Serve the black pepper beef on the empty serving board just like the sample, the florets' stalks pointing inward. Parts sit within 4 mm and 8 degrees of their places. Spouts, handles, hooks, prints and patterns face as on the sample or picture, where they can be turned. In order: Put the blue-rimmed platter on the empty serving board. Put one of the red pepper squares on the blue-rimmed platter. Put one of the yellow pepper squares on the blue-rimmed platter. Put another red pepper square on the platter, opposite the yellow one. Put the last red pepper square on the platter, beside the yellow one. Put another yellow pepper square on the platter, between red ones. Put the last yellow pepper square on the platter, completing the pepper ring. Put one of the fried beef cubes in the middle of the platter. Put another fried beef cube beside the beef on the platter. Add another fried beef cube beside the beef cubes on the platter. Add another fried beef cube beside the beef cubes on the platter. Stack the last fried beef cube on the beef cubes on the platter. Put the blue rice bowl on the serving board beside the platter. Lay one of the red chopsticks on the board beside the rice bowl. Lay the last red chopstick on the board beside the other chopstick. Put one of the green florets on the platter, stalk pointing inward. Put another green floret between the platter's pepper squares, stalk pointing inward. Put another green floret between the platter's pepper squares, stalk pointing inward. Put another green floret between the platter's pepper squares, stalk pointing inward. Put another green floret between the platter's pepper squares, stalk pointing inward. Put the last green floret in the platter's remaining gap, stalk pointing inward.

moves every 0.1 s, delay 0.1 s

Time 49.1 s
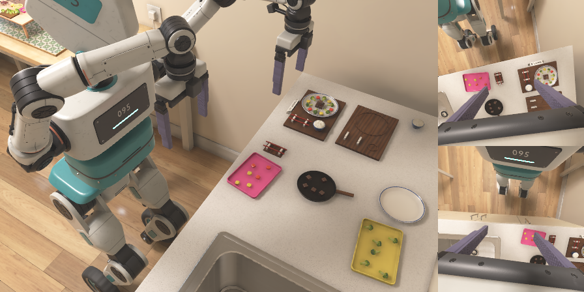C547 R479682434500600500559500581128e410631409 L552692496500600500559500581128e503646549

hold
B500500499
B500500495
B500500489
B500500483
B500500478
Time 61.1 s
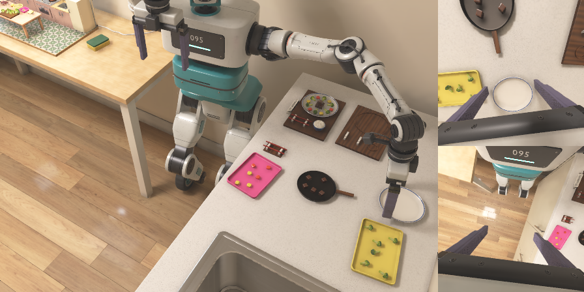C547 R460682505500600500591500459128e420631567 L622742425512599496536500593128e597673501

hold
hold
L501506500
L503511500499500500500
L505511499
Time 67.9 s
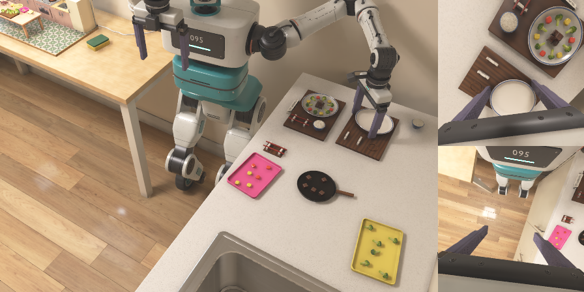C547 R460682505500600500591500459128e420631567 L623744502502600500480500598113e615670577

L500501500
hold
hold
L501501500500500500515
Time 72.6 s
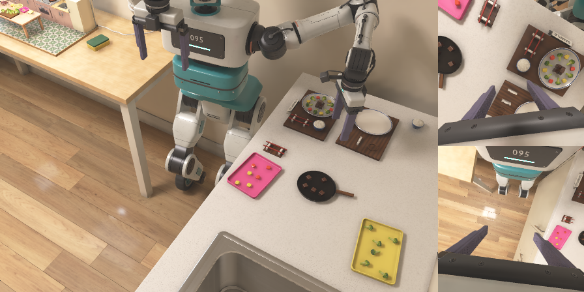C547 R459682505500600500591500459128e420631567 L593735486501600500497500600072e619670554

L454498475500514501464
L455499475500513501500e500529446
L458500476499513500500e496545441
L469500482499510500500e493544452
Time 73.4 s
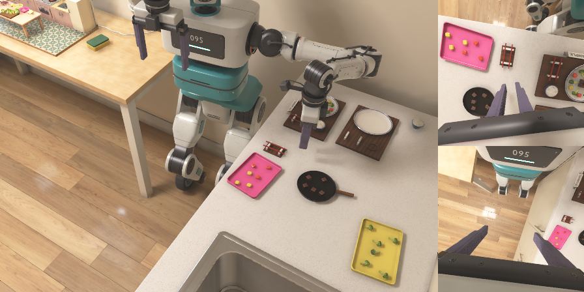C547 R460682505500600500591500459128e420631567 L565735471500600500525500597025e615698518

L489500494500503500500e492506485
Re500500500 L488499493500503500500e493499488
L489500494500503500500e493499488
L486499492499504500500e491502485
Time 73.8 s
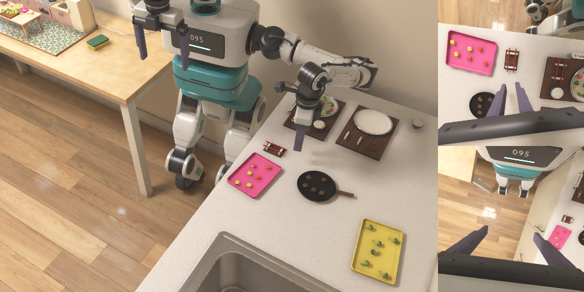C547 R460682505500600500591500459128e420631567 L560735468500600500530500595025e611699512

Re500500501 L474500485500507500500e482501475
L462501478500510500500e473499465
L456502474500511500500e467500463
L456503475500510500500e467496467
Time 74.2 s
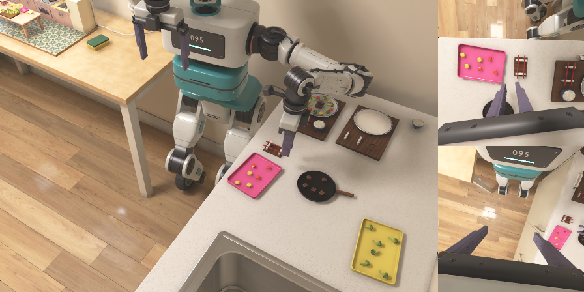C547 R460682505500600500591500459128e421631567 L547735461500600500541499591025e600700498

Re500500500 L459503476499508500500e470489474
L464504478499507501500e474486481
L475509482499505501500e482489488
L486513486e492496495
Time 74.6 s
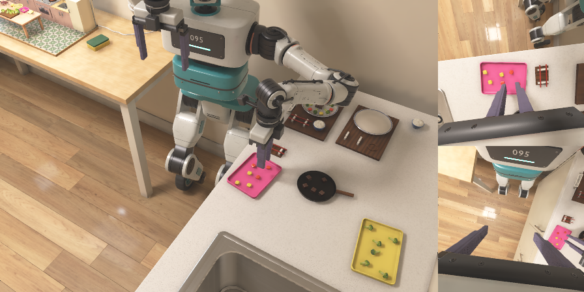C547 R459682505500600500591500459128e421630567 L530736451501600501552499585025e588694489

L496514491
L501511495
L502507498
L501502500
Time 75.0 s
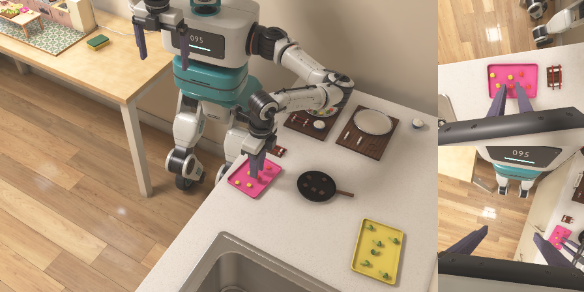C547 R460682505500600500591500459128e421631567 L528742448500600500553500585025e587695489

hold
hold
L499504501500495500497
L498508501500490500496
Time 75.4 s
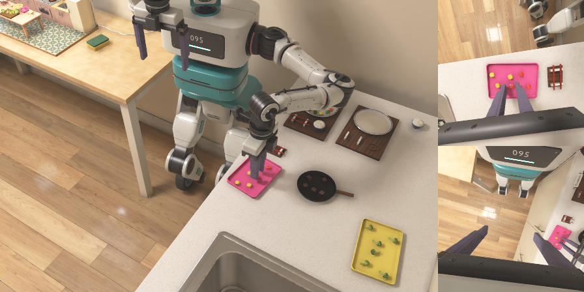C547 R460682505500600500591500459128e421631567 L528742448500600500552500586025e588696489

L499509501500492500500
L500508501500496500500
L500506500
L500504500
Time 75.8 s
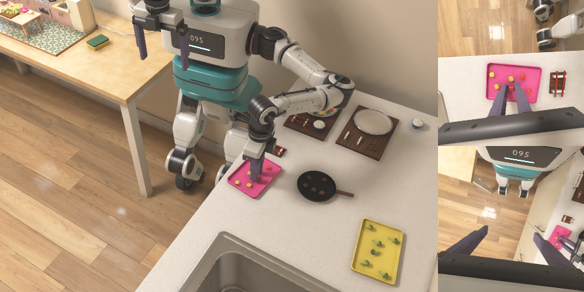C547 R460682505500600500591500459128e421631567 L528746448500600500543500590021e588697489

L500502500
hold
L500500500500500500497
L500500500500500500496
hold
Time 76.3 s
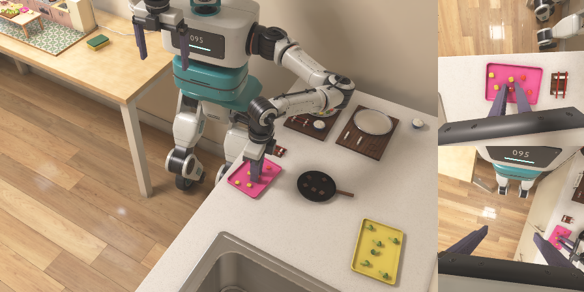C547 R460682505500600500591500459128e421631567 L528747448500600500543500590021e588697489

L500500500500500500497
hold
L500500500500500500497
hold
hold
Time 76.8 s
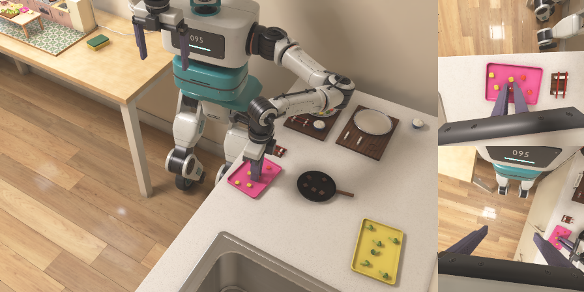C547 R460682505500600500591500459128e421631567 L528747448500600500543500590013e588697489

L500499500
L502495501
L507491504
L518490509
L530491514500501500500
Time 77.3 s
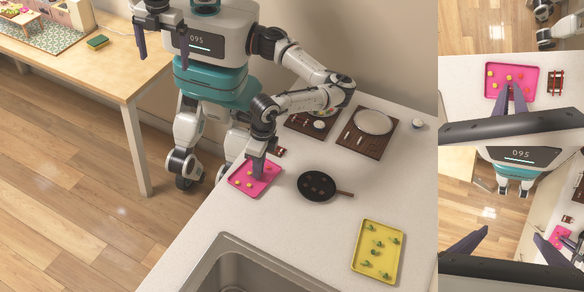C547 R459682505500600500591500459128e421631567 L532744450500600500543500590013e591696491

L541492519
L547493522501501500500
L548494523501501500500
L548495523500502500500
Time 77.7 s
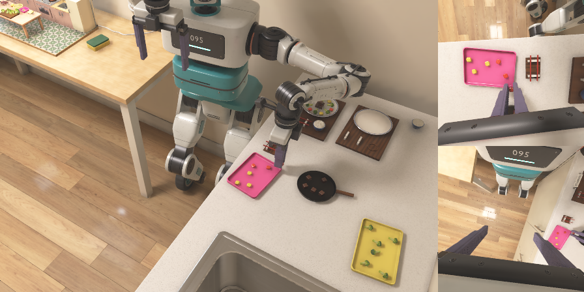C547 R460682505500600500591500459128e421631567 L551740459500600500545500590013e606696505

L549495524
L549495524501502499500
L548495523501502499500
L548496523501502500500
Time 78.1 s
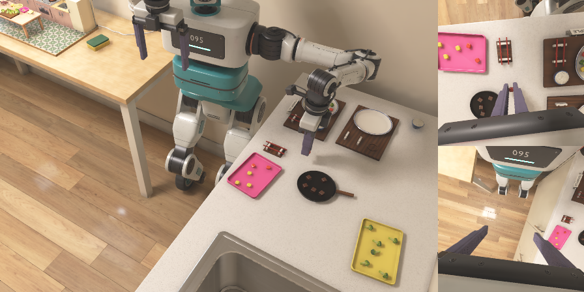C547 R460682505500600500591500459128e421631567 L573738469500600499547501588013e618696524

L549497523501502500500e515503541
L549497523501502499500e510501542
L549497523500502499500e507493543
L549498524500502499500e504483545
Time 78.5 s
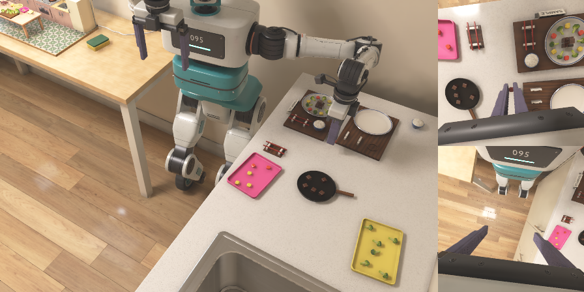C547 R460682505500600500591500459128e421631567 L595737479500600500550500586013e623695544

L548497523500502500500e501478545
L548497523500502500500e496471541
L549499523500502499500e493470537
L549499523500502499500e492477529
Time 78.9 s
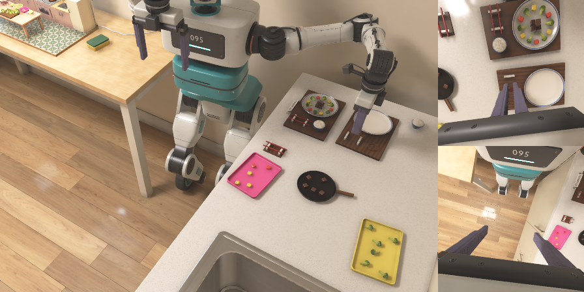C547 R459682505500600500591500459128e421631567 L617736489500600500553500585013e622684563

L545499521
L541501519500501499500
L534504516
L526506512
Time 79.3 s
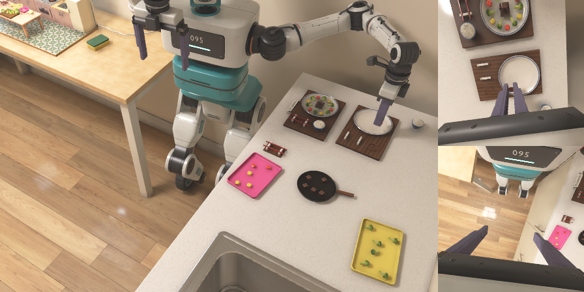C547 R460682505500600500591500459128e421631567 L635736498500600500554500584013e620681571

L514509507
L504511502
L500507500
hold
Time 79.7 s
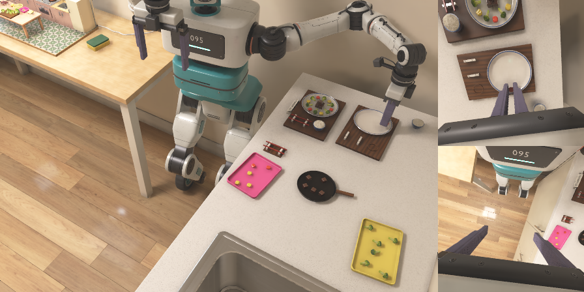C547 R460682505500600500591500459128e421631567 L639740499500600500554500584013e620682572

L500500500
hold
L500501500
L500504500500501501500
L500507500
L500508500
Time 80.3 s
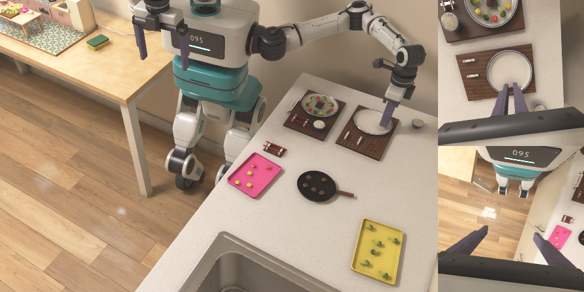C547 R459682505500600500591500459128e421631567 L639741500500600500555500584013e620682572

L500507500
L500505500
L500503500500500500505
hold
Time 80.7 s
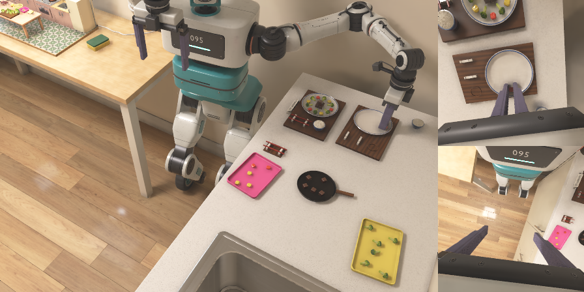C547 R460682505500600500591500459128e421631567 L639744499499600500555500584013e620683572

hold
hold
hold
hold
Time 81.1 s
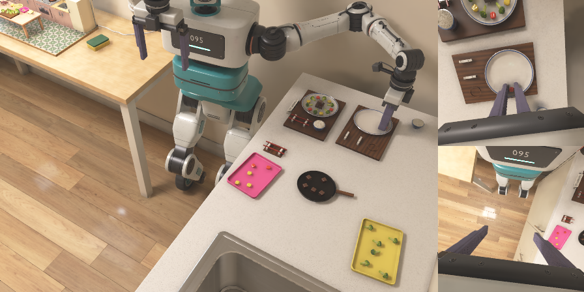C547 R460682505500600500591500459128e421631567 L639744499499600500555501584018e620683572

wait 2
L500495500
L498489499500501500507
L488487495501504500500
L476487489500508500500
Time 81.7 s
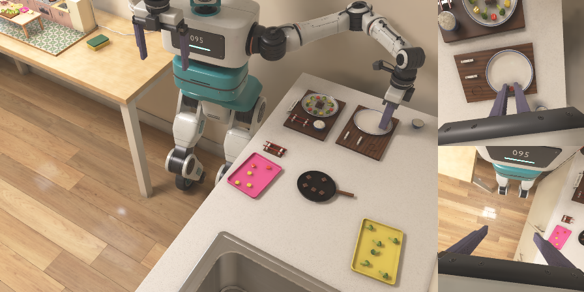C547 R460682505500600500591500459128e421631567 L638741499500600500556500583018e620682571

L464490484500511500500
L456493481500513500500
L453495480500514500500
L453496479500515500500
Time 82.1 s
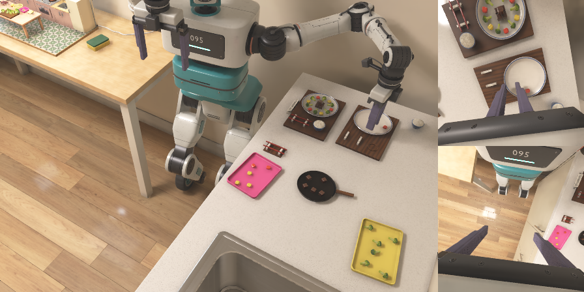C547 R460682505500600500591500459128e421631567 L621737492500600500570500572025e621681565

L453497479500516501500e505508471
L453498479500516501500
L453498479500516501500
L453498479500517501500
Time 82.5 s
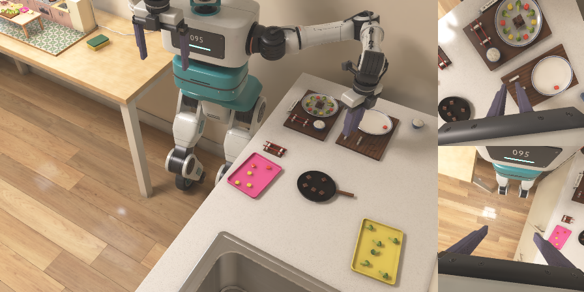C547 R460682505500600500591500459128e421630567 L600736483500600500585500553025e623684550

L453498479500517500500
L453499479500517500500
L453499479500518501500
L453499479500518501500
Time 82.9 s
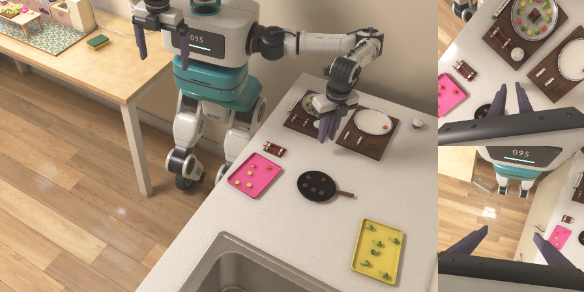C547 R460682505500600500591500459128e421630567 L579735474500600500596499528025e619691529

L453500479500517500500
L453500479500517501500
Re500501500 L454500479500517501500e471512456
L455500480499517500500e470502461
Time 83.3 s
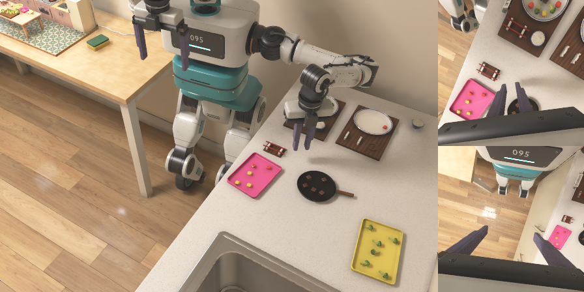C547 R460682505500600500591500459128e421631567 L558735465500600501600500502025e607700507

L454500479499516500500e470498465
L453502479500516501500e468497468
L453502479499516501500e467492471
Re499498500 L454502479499515500500e467486475
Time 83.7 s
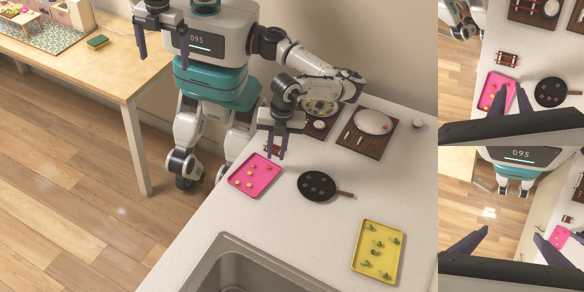C547 R460682505500600500591500459128e421630567 L537735456500600501597500477025e592698492

L458503480499514500500e469483480
Re499503499 L462505482500513501500e472485484
L471508485500512501500e478493489
L480512488499510501500e485500493
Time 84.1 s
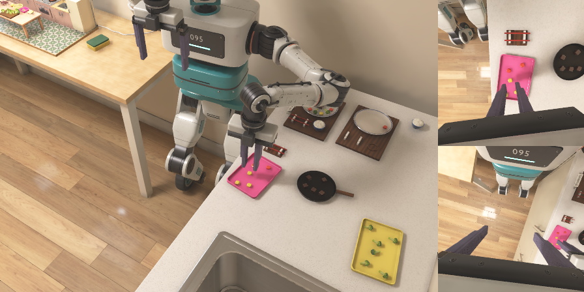C547 R459682505500600500591500459128e420631567 L519737448500600501590500457025e579692484

L488513492499506501500
L495511495
L499506498
L500502499
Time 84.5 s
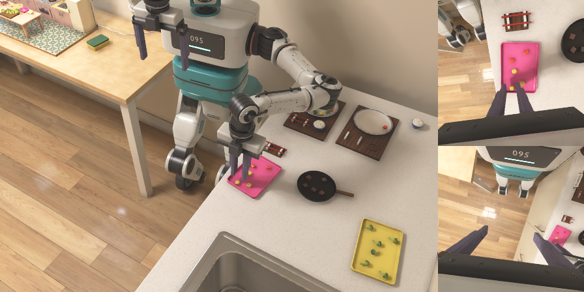C547 R460682505500600500591500459128e420631567 L515742445500600500586500450025e576693483

L500501500
hold
L500500500500500500497
L500503500500499500500
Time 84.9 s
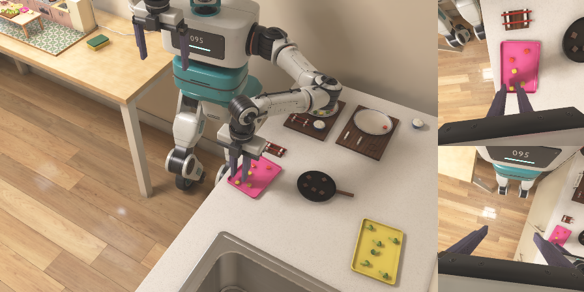C547 R460682505500600500591500459128e420631567 L515742445500600500587500450025e576693483

L500507499500498500496
L500510499500498500500
L500509500
L500506500500500500497
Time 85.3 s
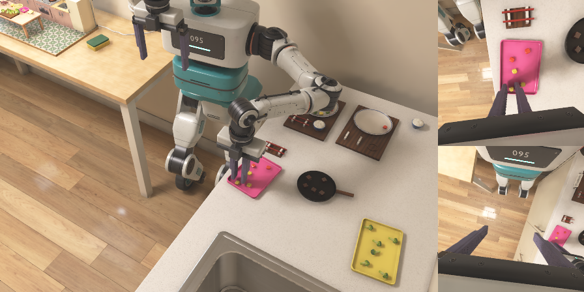C547 R460682505500600500591500459128e420631567 L515745444500600500588500452021e577695483

L500504500
L500503500
hold
hold
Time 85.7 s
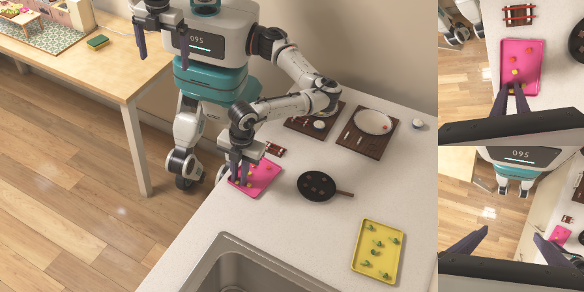C547 R460682505500600500591500459128e420631567 L515747444500600500588500452018e577695483

L500500500500500500497
L500500500500500500496
hold
L500500500500500500497
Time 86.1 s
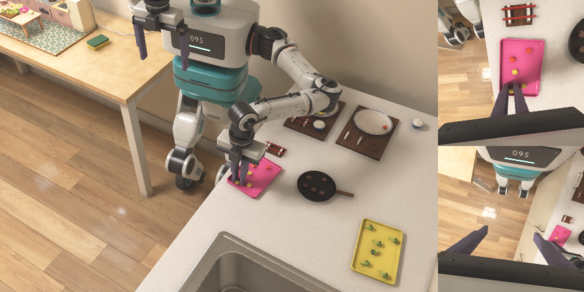C547 R460682505500600500591500459128e420631567 L515747444500600500588500452013e577695483

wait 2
L500497500
L500491500
L506488503
L519489509500499500500
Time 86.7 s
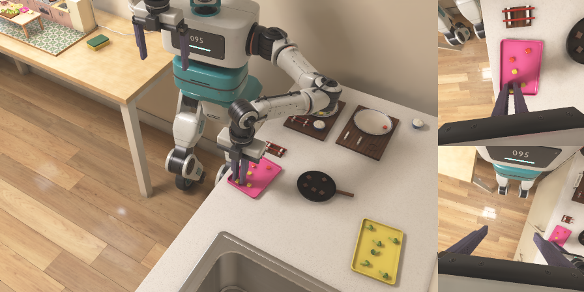C547 R459682505500600500591500459128e420631567 L516744445500600500588500452013e578694483

L533490515500498500500
L541492519500497500500
L546494521500497500500
L547495522501496500500
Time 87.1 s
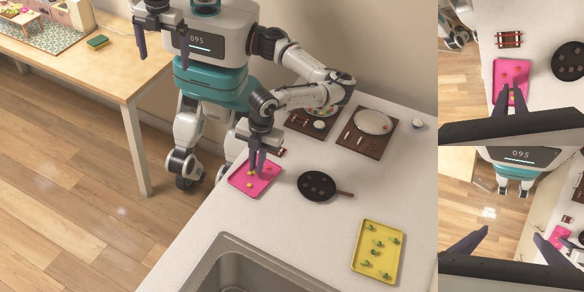C547 R460682505500600500591500459128e420631567 L533740452499600499589500455013e593695493

L547495522501495499500
L547495522501494499500
L548496522501494500500
L548497522500494500500
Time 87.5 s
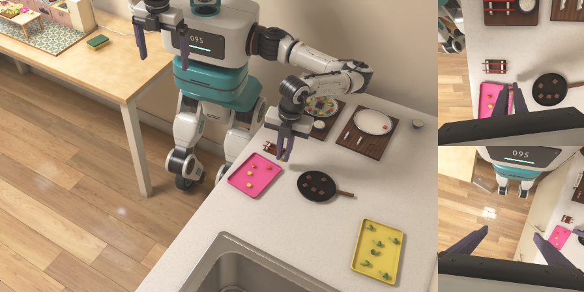C547 R459682505500600500591500459128e420631567 L554738462499600500593500463013e608696508

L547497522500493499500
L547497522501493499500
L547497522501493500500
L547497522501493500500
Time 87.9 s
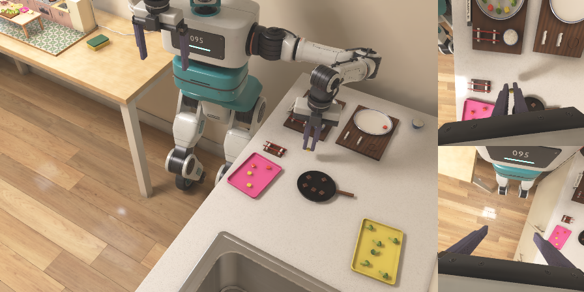C547 R459682505500600500591500459128e420631567 L575737471499600500596500473013e619697527

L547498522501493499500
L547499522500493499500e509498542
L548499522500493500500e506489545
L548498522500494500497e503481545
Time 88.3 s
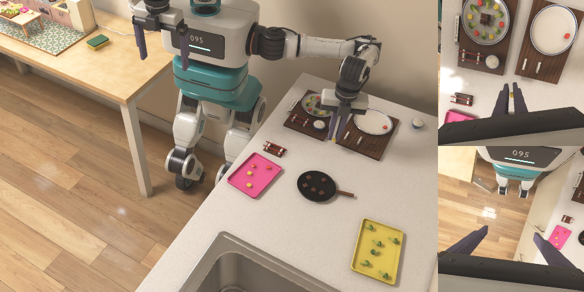C547 R460682505500600500591500459128e420631567 L596736481499600500599501484011e623695546

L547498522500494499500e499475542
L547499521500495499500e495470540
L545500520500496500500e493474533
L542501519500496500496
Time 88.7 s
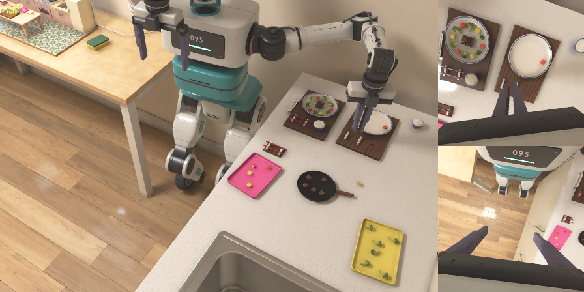C547 R459682505500600500591500459128e420631567 L617735490499600500600501491007e622684564

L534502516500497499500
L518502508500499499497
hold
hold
